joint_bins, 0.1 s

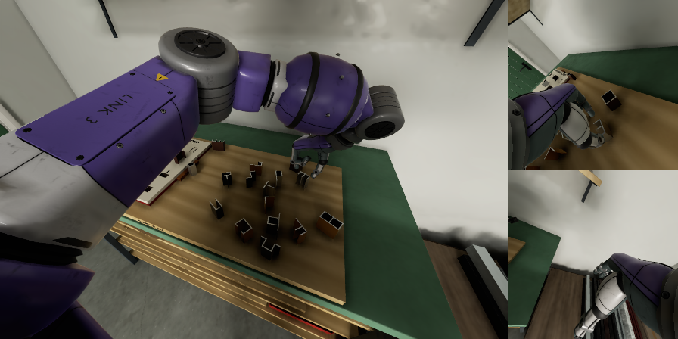R joints 169 75 -77 115 -85 115 -129, 369 -340 365, 0 0 -100, 97 -26 0, 96, tips 15 -12 123, 21 106 124, 4 106 125, -13 107 122. L joints 137 10 -110 79 83 -103 135, 580 78 81, 0 0 -100, -31 -95 0, 25, tips 15 -19 125, 15 -75 126, 6 -44 74, -10 -40 66. Torso joints 352. Base. Head 27 40. Camera 184 39 391, 68 35 -64, 45 -89 0

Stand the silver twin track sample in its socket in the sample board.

128 128 128 128 128 128 128 255 128 128 128 128 128 128 128 128 128 128 128 128 126 128 127 128 127 129 129 65 128 128 128 128 128 128 128 128 128 128 128 128 128 128 128 128 128 128
